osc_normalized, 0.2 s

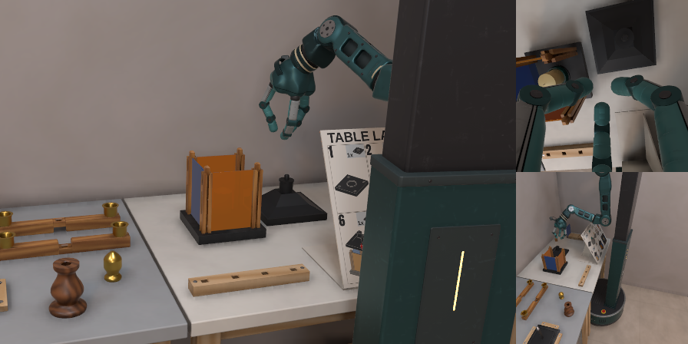R 374 131 980, 22 7 -97, -53 -83 -18, 24, tips 0 -20 153, 18 10 153, -18 10 153. Base. Camera -1012 539 1350, 92 -24 -31, -23 -97 5

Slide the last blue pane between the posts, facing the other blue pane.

[0.144, -0.256, 0.007, 0.050, -0.155, -0.099, 0.68, 0.000, 0.000, 0.000, 0.000, 0.000, 0.000, 0.000, 0.000, 0.000, 0.000, 0.000, 0.000]
